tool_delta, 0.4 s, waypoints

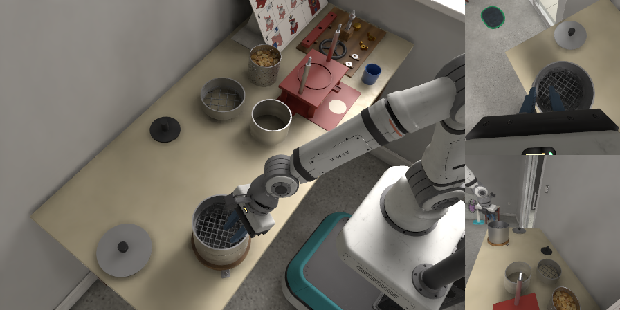R 34 929 342, -42 88 -21, -46 0 89, 26. Camera 1879, 3 86 51, 100 -4 0

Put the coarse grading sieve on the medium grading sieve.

R470599477490499519500
